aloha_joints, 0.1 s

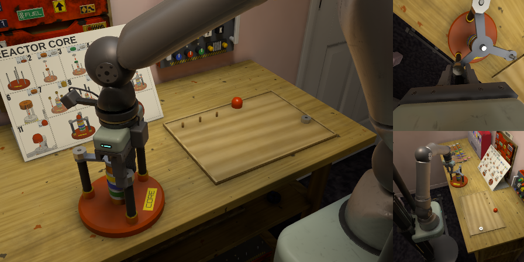R joints -52 22 7 100 -3 58 13, 307 425 1009, 0 0 -100, 74 -68 0, 33. Torso joints 501. Base. Camera -211 582 1479, 70 -42 -58, -51 -86 1
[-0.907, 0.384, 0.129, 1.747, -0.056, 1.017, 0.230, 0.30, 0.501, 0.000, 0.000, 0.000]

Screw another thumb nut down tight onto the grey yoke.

[-0.937, 0.382, 0.092, 1.747, -0.039, 1.016, 0.417, 0.00, 0.501, 0.000, 0.000, 0.000]
